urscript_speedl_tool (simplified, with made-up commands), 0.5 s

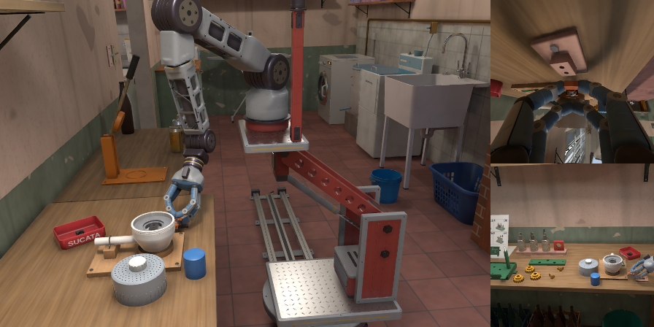R -207 532 1009, -23 67 -71, 97 9 -22, 15, tips 18 -16 146, 18 15 146, -18 5 142, -18 -5 142. Camera 577, -1 35 94, 100 3 0

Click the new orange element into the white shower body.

speedl(in_tool([-0.014, -0.002, -0.013, 0.00, 0.00, -0.01]), a=5)
rq_move(254)
set_thumb([0.000, -0.012, 0.007])
set_index([0.000, 0.014, 0.009])
set_middle([0.000, 0.015, 0.008])
set_ring([0.000, -0.013, 0.008])
